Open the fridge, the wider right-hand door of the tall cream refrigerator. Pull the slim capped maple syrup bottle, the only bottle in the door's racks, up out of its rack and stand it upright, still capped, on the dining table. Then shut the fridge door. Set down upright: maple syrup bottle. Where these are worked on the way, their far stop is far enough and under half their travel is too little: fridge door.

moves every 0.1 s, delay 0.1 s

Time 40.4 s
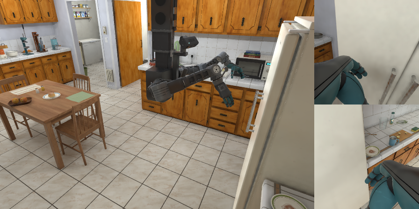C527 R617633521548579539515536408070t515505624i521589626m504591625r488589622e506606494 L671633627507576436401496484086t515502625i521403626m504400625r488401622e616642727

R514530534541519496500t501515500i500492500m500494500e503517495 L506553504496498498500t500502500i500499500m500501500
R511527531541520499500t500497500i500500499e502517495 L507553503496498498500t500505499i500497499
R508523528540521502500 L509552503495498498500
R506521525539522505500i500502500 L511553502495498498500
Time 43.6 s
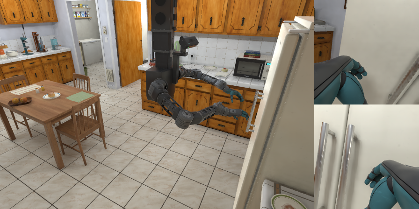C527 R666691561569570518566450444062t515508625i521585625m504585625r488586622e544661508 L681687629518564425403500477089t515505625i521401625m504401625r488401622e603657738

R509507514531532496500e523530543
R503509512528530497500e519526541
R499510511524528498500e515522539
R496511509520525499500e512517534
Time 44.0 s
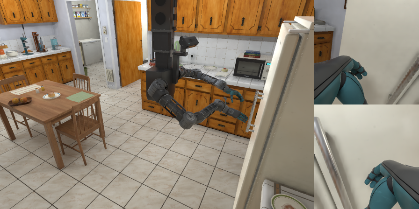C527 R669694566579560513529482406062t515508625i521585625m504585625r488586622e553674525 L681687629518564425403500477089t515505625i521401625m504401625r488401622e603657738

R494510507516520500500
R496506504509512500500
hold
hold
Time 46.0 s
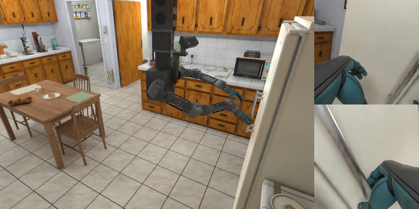C527 R690703570582557504506500400022t515526625i521562626m504564626r488565622e569669553 L681687629518564425403500477089t515505625i521401625m504401625r488401622e603657738

Rt500506500i500494500m500494500r500495500
Rt500506500i500494500m500500499r500494500
Rt500506499i500494499r500500499
Rt500502499i500497499m500497499r500498499
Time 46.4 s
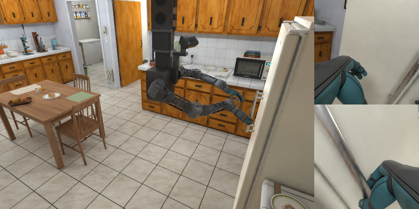C527 R690703570582557504506499400011t515532625i521555626m504562626r487560623e569669553 L681687628518564425403500477089t515505625i521401625m504401625r488401622e603657738

Rt501513495i500493497m500492498r500496498
Rt502523491i499487495m500489497
Rt503530487i499484493m500489496r501495498
Rt503530486m501489495r501494498
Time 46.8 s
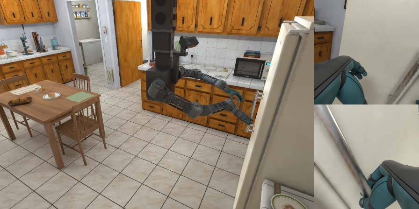C527 R690703570582557504506499400006t516535624i521552625m504560625r487560622e569669553 L681687629518564425403500477089t515505625i521401625m504401625r488401622e603657738

Rm501489495
R498499501i496489494
R495499503500498500500t502529487
R490499504501497499500
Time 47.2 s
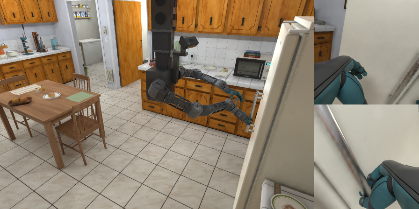C527 R690703570582558505506499400005t516536623i523550624m504560625r487560622e569669553 L681687629518564425403500477089t515505625i521401625m504401625r488401622e603657738

R483500506501495499500
R475500508501494499500i498485493r501495498
R467500510501492500500
R462499510502490500500e479510464
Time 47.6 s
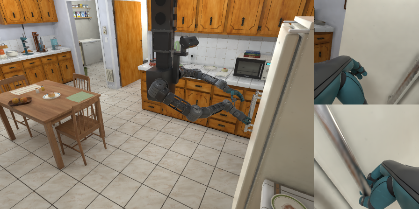C527 R685703572582557511514499401005t517536624i526551624m504561626r487561622e566672547 L682687628518564425403500477089t515505625i521401625m504401625r488401622e603657738

R463498509501489499500t502529486i493489495m500489495r500496499e477508463
R465498507501488499500e475507464
R459498506501487499500e472506463
R453499505501486499500e467504461
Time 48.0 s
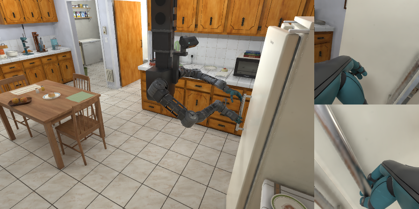C527 R669703577579557525530500405004t515536623i523551624m503560625r487561622e557676532 L681687629518564425403500477089t515505625i521401625m504401625r488401622e603657738

R448499503501484499500e462502459
R446499500501484499500e458498458
R444499497501484499500t506528487m501490496r501494498e454494459
R444499494501484499500e451489461 L499499499
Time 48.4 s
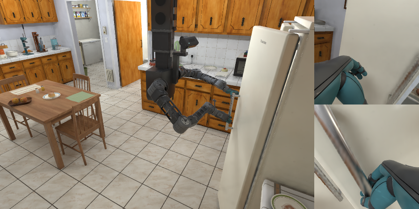C527 R650703579573556540548500412003t514537623i522550624m503559625r487562622e542677515 L681687629518564425403500477089t515505625i521401625m504401625r488401622e603657738

R444499491501484500500e448485463 L497498495500501500500
R445499489501484500500e446480466 L494496489
R446499486501484500500 L491493484500502500500
R446499484501484500500 L488491480500503500500
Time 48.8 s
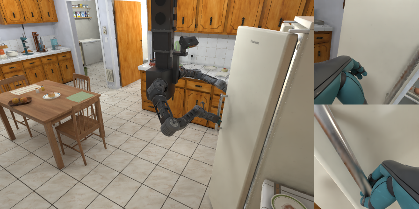C527 R626703577562555555567500425003t515537623i522550624m503559625r487562622e521671500 L680686627517564425402500478089t515505625i521401625m504401625r488401622e604658737

R447499481500484500500 L485489476500504500500
R448499478500484500500 L482488473499504500500
R450499475501485500500 L480486470499504500500
R451499473501485501500 L479486468499505500500
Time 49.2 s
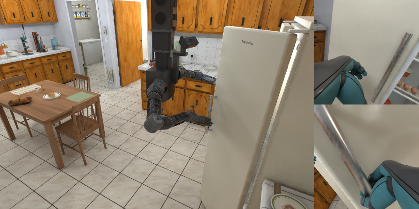C527 R601703568546555569583499445002t515537623i522550624m503559625r487562622e494658491 L672681615512564424401500484089t515505625i521401625m504401625r488401622e607660733

R453499470501485501500t507528487 L480485467499505500500e513504479
R454500468500485500500 L479485467499505500500
R456500466500486500500 L479485468500505500500
R457499463500486500500 L478486468500505500500
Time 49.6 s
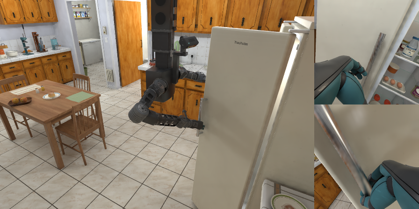C527 R580703556530556577593499464002t516538623i522550624m503559625r487562622e472641492 L663675601507563422400500491089t515505625i521401625m504401625r488401622e612663725

R459499460501487500500 L477485468499505500500
R461500457500487501500 L477485468499505500500e511503476
R464500456500488501500 L477485469499505500500e511500474
R466500454499488501500 L477485469500505500500e511500473
